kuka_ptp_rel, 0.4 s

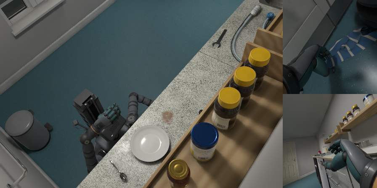R joints 148 19 -38 59 -73 56 -112, 161 27 994, -22 97 -13, 67 25 70, 45, tips 15 17 124, 21 77 125, 4 77 125, -13 77 122, -27 80 109. L joints 104 137 -132 106 112 -46 -79, 167 411 91, 2 -1 -100, -85 53 -2, 38, tips 15 -20 124, 21 -73 125, 4 -73 125, -13 -74 122, -28 -76 109. Torso joints 27. Camera 866 -317 2136, -45 36 -82, 76 64 -14

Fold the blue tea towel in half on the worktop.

R: PTP_REL {A1 -0.02, A2 0.03, A3 0.00, A4 0.07, A5 -0.01, A6 -0.02, A7 0.03}
L: PTP_REL {A1 10.92, A2 -5.87, A3 -9.89, A4 -7.63, A5 -2.35, A6 1.11, A7 -0.26}
L: GRIP(27.4)
L: SET_thumb({thumb_x 0.1, thumb_y 0.1, thumb_z 0.0})
L: SET_index({index_x 0.0, index_y -0.3, index_z 0.0})
L: SET_middle({middle_x 0.0, middle_y 0.6, middle_z 0.0})
